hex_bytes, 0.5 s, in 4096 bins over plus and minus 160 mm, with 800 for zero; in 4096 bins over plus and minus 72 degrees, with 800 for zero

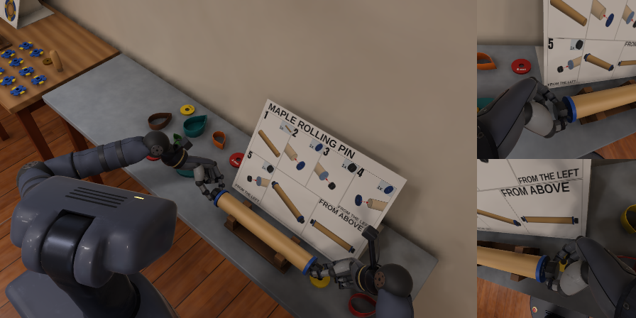R 206 938 430, -83 54 14, 52 64 56, 18, tips 15 23 124, 17 68 125, 7 43 64, -9 41 58, -21 40 52. L -64 935 668, 39 69 -61, -66 -25 -71, 17, tips 16 -24 124, 14 -69 125, 7 -44 64, -10 -41 57, -21 -40 52. Base. Camera 1795, 0 76 65, 100 0 0

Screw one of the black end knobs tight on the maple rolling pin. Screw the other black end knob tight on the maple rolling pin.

801817808A417FCA3AF7080F8077FC8008008008008167EE7F78197E17F681C7E77FC8258079E580A9D6F8F8008008008008008008007F97F37F77E67EA7FB7F2800800800800
